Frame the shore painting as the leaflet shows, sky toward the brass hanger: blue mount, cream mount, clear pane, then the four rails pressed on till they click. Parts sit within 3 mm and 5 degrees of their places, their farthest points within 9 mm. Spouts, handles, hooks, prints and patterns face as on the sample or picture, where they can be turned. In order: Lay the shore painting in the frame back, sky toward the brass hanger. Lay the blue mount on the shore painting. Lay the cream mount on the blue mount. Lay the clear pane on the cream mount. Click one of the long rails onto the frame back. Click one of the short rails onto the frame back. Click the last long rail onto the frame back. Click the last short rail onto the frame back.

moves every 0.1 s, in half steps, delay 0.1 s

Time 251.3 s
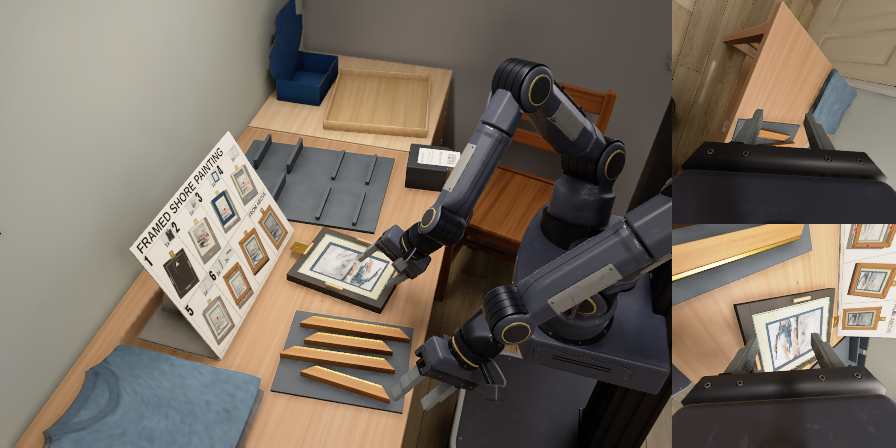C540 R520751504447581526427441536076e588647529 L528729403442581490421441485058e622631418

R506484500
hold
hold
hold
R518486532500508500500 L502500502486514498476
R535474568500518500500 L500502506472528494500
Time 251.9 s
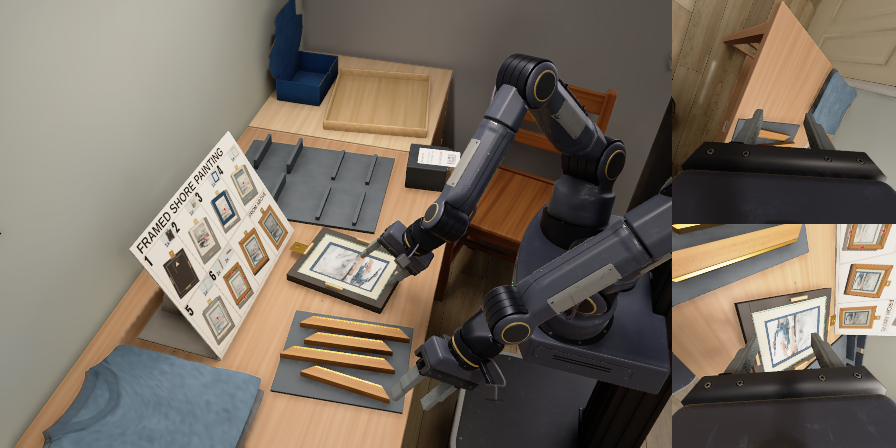C540 R520749504447581526427441536076e590645530 L528729403442581490421441486058e622631418

R549464598500526500500 L498502510460540492500
R555460610500528500500 L496502510454546490500
R561456616500530500500 L496502508452550490500
R563456616500532500500e556456556 L494502508452550490500
R565456617502532500500e560460556 L492500510450550490500
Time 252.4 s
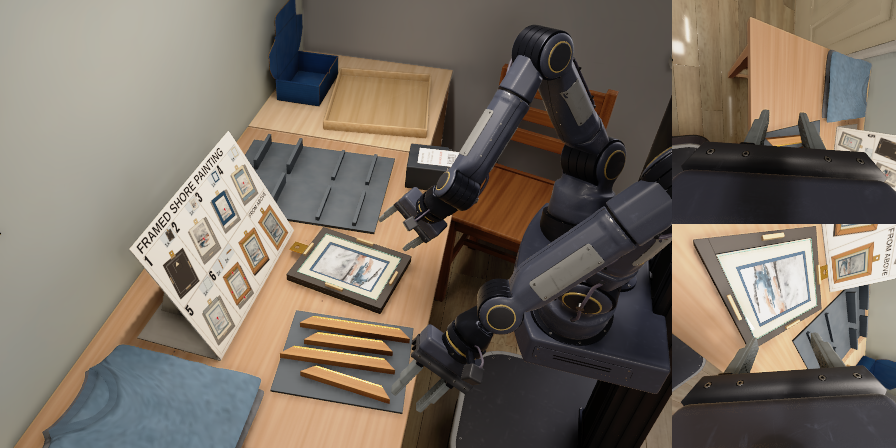C540 R535738534456581539440441554076e602633545 L527730405443580480422456545034e615627425

R565456617500532498500e563466563 L492500510450550488500
R565456619500532498500 L492498510450552488500
R565456615500532500500 L490498512450552490500
R563458607502530500500 L490498514450550490500
R557464594502528500500 L488496514450550488500
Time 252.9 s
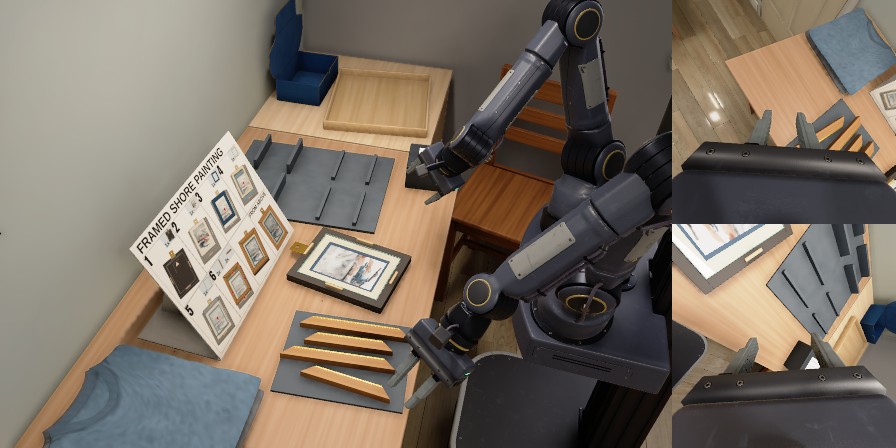C540 R552727563468581549457442569076e620626562 L524731408441575472451494587034e609627427

R543472570502522500500 L488496514450550488500
R528482546500514500500 L488498514450550488500
R514490522 L486498516452550488500
L486496518450550488500
L486496520450550488500
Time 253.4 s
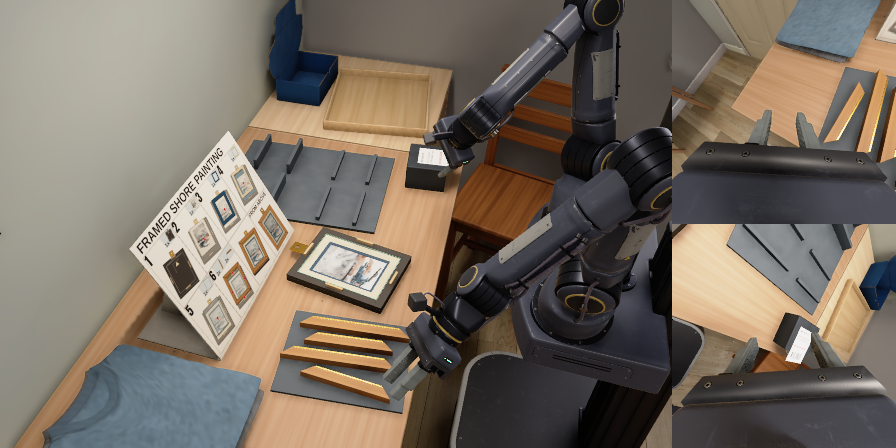C540 R558723574474581552465442573076e628625568 L520731412436570468491534593034e604627429

L486496522450550488500
L486496522452548488500
L486496522450550488500
L486498524448550488500
L484498526448550488500
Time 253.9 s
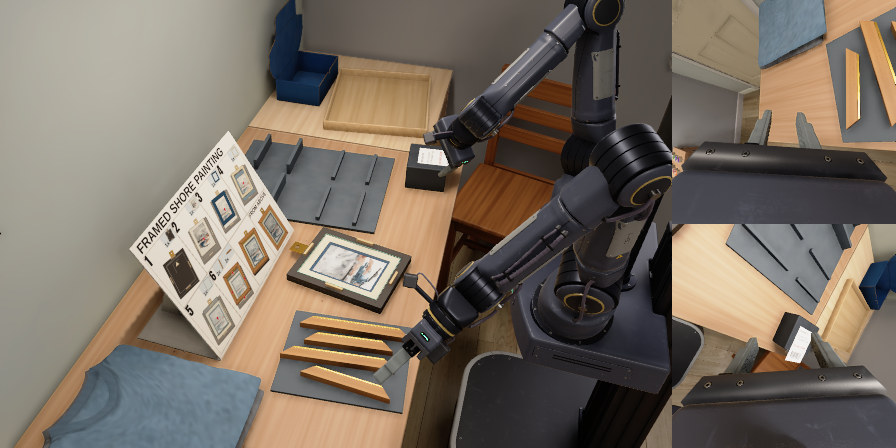C540 R558723574474581553465441573076e628625568 L516730417429563469535570562034e598627431

L484498528450548490500
L486498530450550490500
L488498530450548490500
L488500530450548490500
L488502532450548490500
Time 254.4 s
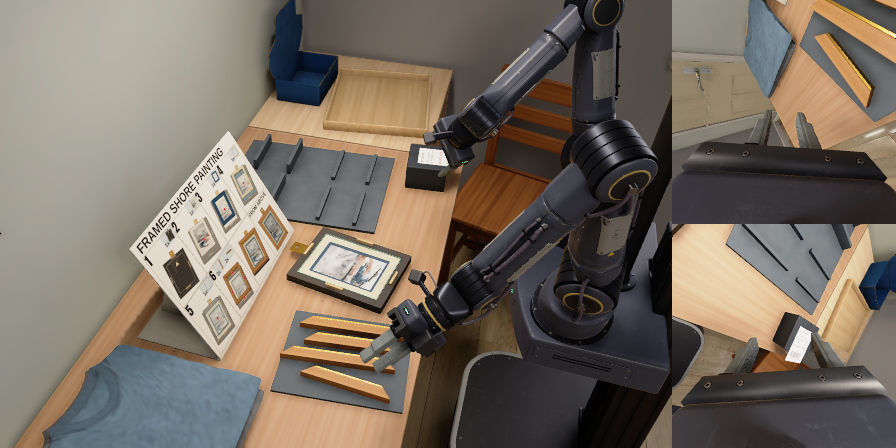C540 R558723574474581553464441573076e628625568 L512730425422557474558581504034e592627434

L488502532450548490500
L490502534448550492500
L490502534450550492500
L492504536448550492500
L490504536450550494500e482500524
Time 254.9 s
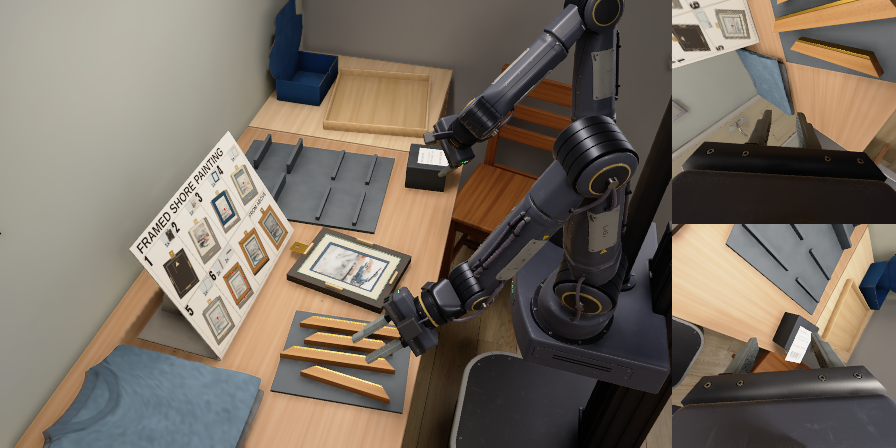C540 R558723574474581553464441573076e628625568 L508731434418555486550560438034e588628438

L492506536450550494500e482502526
L494506536450548494500e484502520
L496506534454546496500e486502516
L496506532458542496500
L498504522470530496500
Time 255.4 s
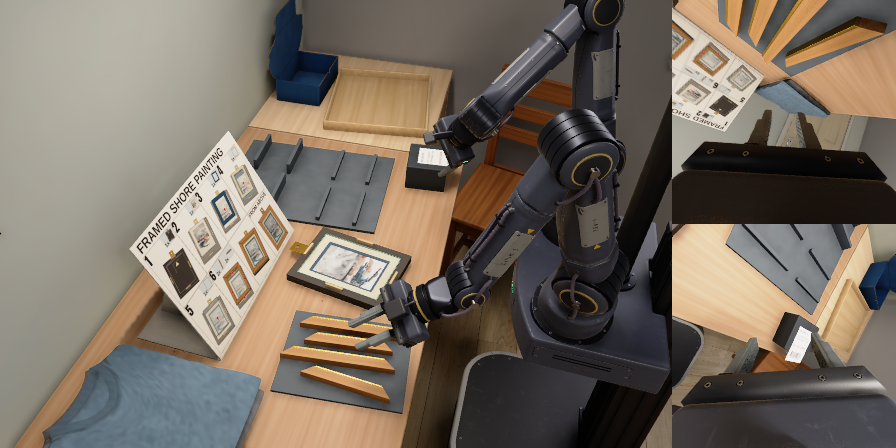C540 R558723574474581553465441573076e628625568 L506733442417556497521527406034e584628443

L500502514480518498500
hold
L502500502498502500500
hold
hold
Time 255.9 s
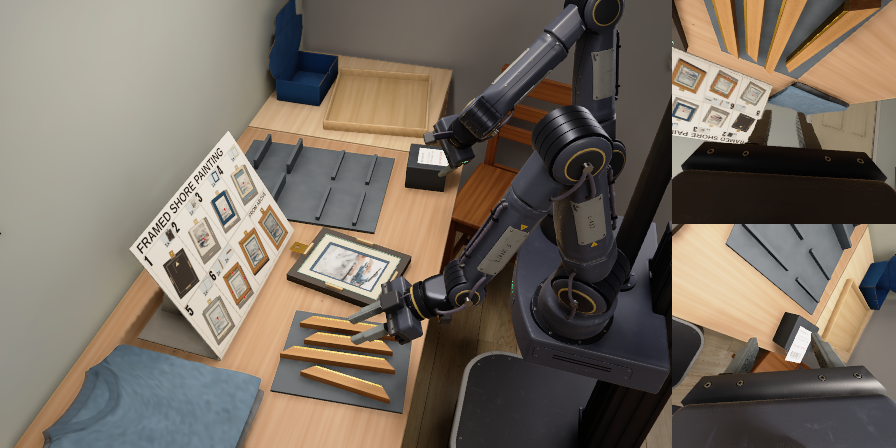C540 R558723574474581553464441573076e628625568 L505734445418557500510514402034e583628445

hold
hold
L502498498
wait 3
R518488528500508500500 L500502510486514500500
R536478556500516500500 L500506520472530498500
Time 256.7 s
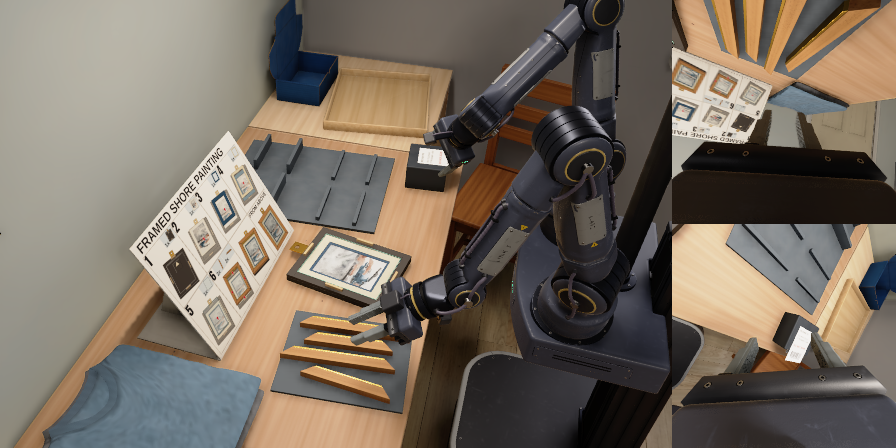C540 R559722576475581553466441573076e629625569 L505734445418557501506511401034e583628445

R551468578500522500500 L502508530462540498500
R557464588500526500500 L502510532458546498500
R563460597500530500500 L502512534454550498500
R565460599502530500500 L502514534452552498500
R567458599502530500500 L502514534452552498500
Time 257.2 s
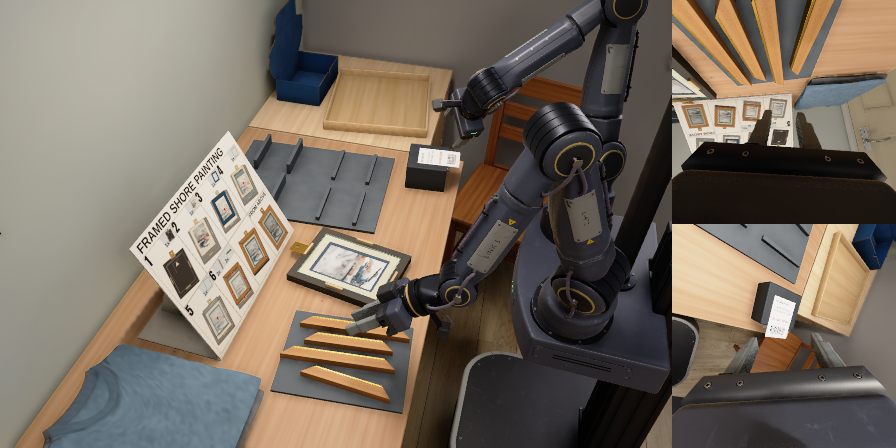C540 R574713599488581557484441579076e647626577 L505738453422562512465474410034e580629449

R565458597500530500500 L504514532452552498500
R559462588500528500500 L506516530454554500500
R551468576502524498500 L506516528456554500500
R538476552502516498500 L506518526456552500500
R526484532502510500500 L506516526456554500500e492504528
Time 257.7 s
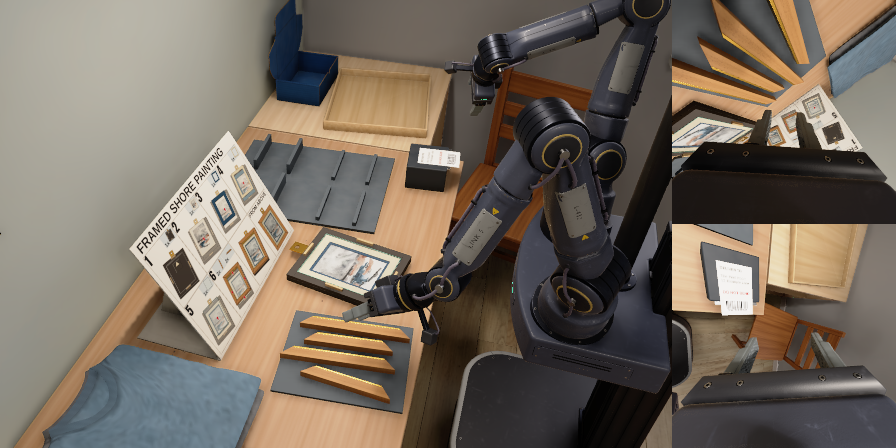C540 R588704621502581558502442581076e659628580 L506743462432570521428443461034e577630455

R514492514 L508516526456554500500e494504524
R504496504500502500500 L510516524458554500500e494502518
L510516522458556500500e494504516
L508516520458556500500
L508516518460556500500
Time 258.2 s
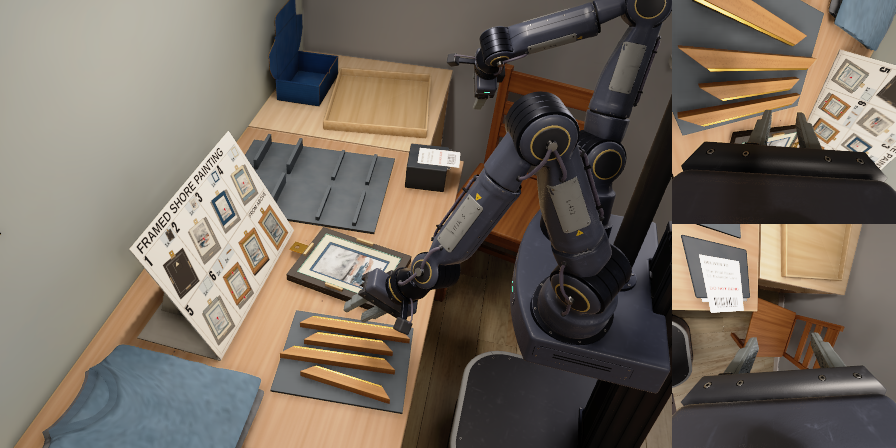C540 R589704622503581558504442581076e660628580 L507747468443579523423439518034e576631460

L510516518462556500500
R502498498 L510518516460558500500
L510516514462558500500
L510516512462558500500e494506532
L510516510462558500500
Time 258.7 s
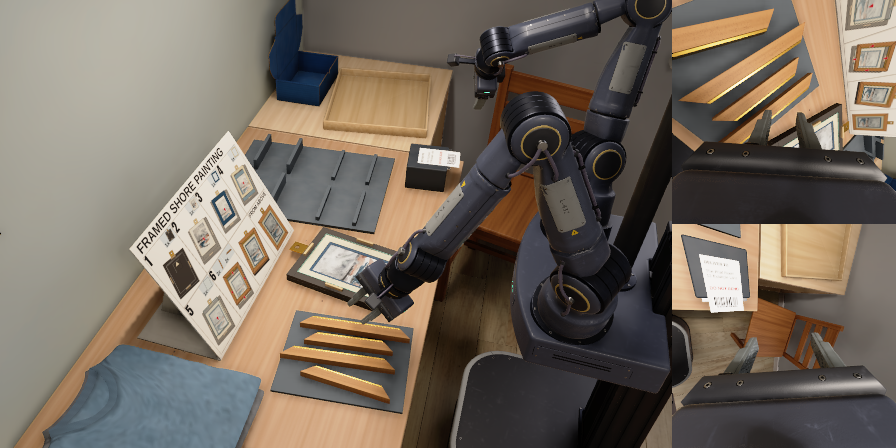C540 R589703622503581558503441581076e660628580 L509751472456587521447456573034e574632463

L508514510462558498500
L506514510464560498500
L508514508464560498500
L506514504466558498500
L504514504470552498500
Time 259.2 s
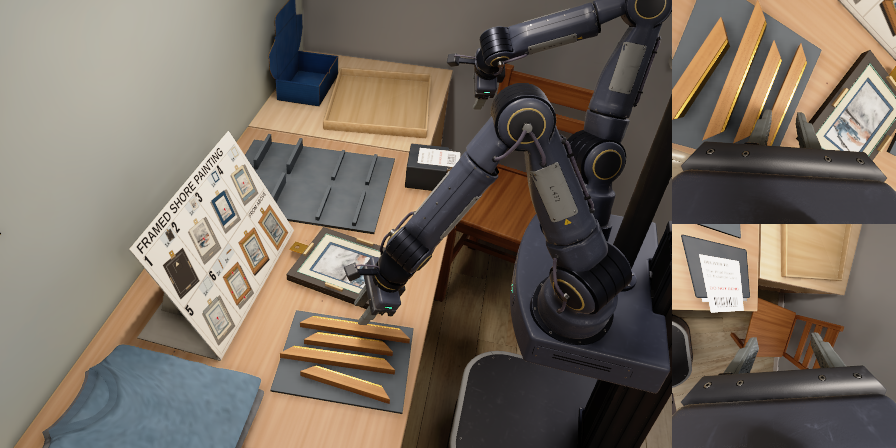C540 R589704622503581558503442581076e660628580 L511756474467594510500489599034e573635478

L504516504474544498500
L504514502484528498500
L502512500492516500500
hold
L502502498
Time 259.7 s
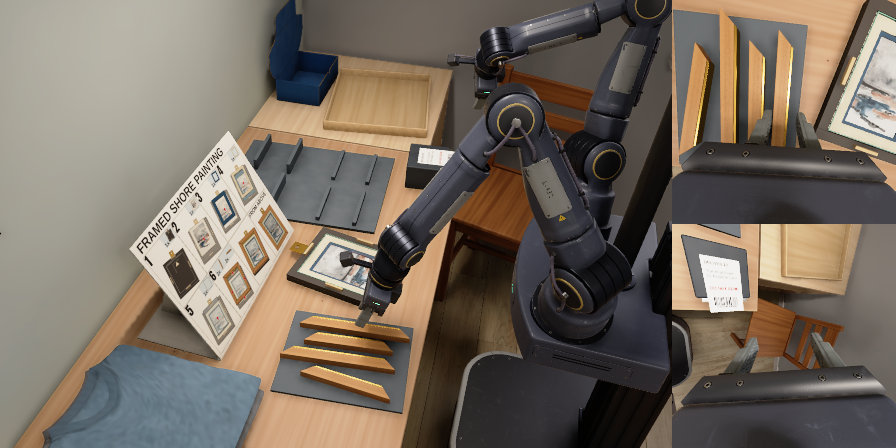C540 R589704622503581558503442581076e660628580 L511759475469595506519500598034e571638482

L502500500500500500500
hold
hold
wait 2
R502498496 L502498498
hold
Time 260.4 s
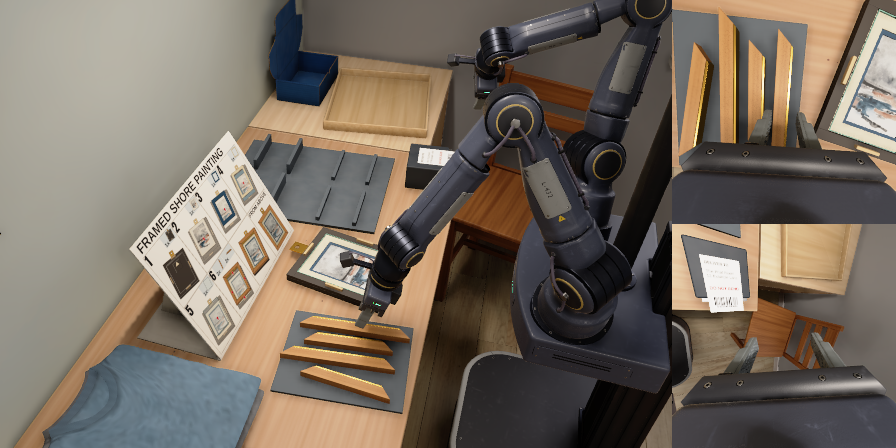C540 R589703622503581558503442581076e660628580 L511759475470595506519500598034e571638482

hold
hold
L496512500
L492526500500498500500
L490534498
L490534498
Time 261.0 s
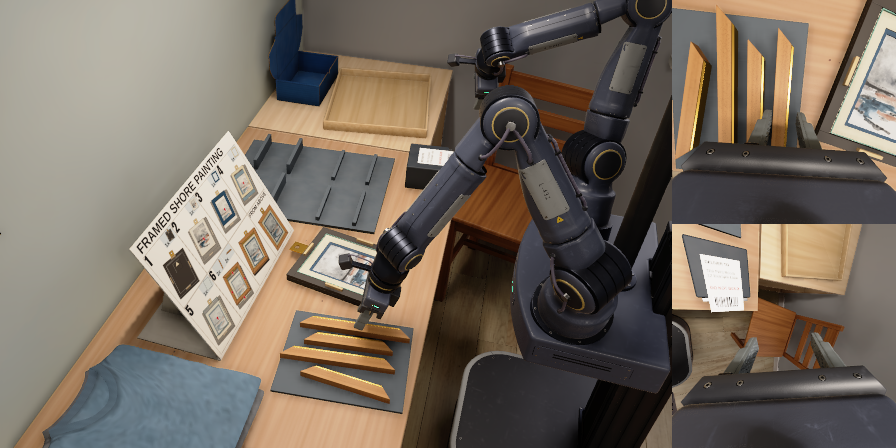C540 R589703622503581558503442581076e660628580 L510763475470595506518500598034e567641482

L492524500
L496512500
L500504500
hold
hold
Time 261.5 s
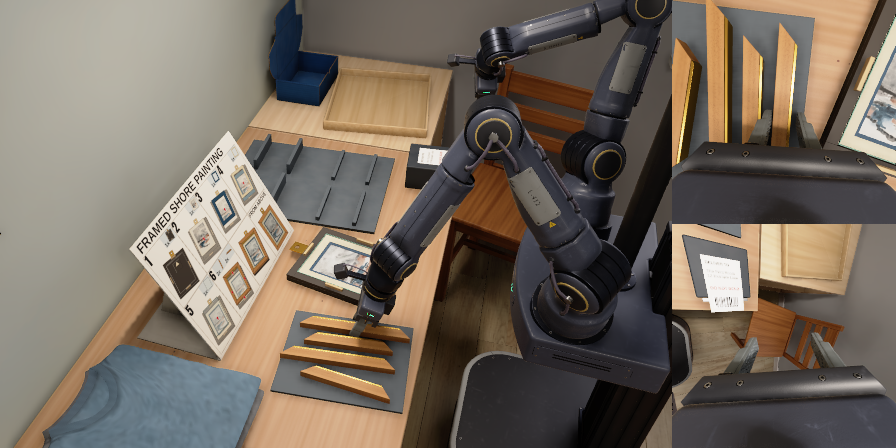C540 R589703622503581558503442581076e660628580 L508767475470595506518500598034e563643481

L502500498500500500465
hold
hold
hold
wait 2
L500488500
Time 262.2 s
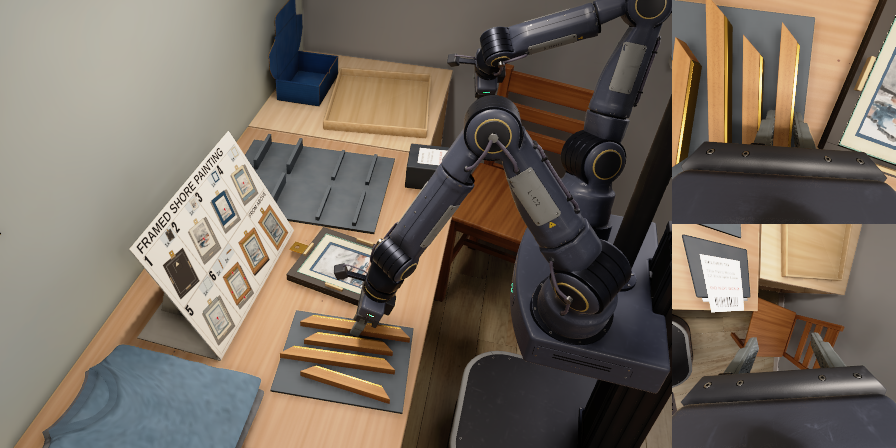C540 R589703622503581558503442581076e660628580 L508767475470595506518500598024e563643480

L500472500
L498456510500502500500
L492448526498508500500
L480452552500516500500
L465464580500522502500
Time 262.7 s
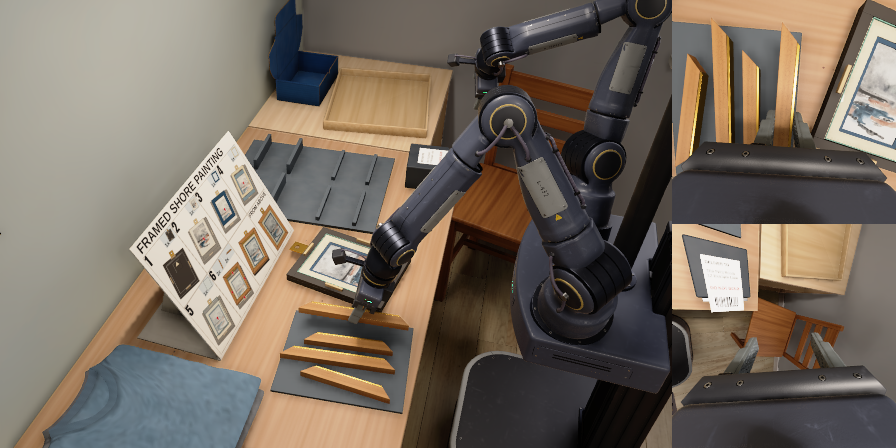C540 R589703622503581558503442581076e660628580 L505756483470595508525500597024e572640488

L461482592500526502500
L461496596500526500500
L469504580500522500500
L480508554500516500500
L490506526
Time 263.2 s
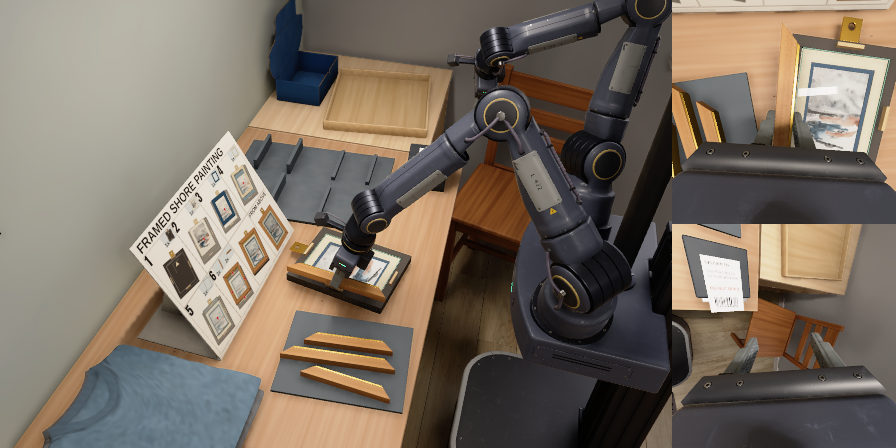C540 R589704622503581558503442581076e660628580 L497756502472595512542501591024e571647499

L498502506502502500500
hold
L502498498
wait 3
L500498496
hold
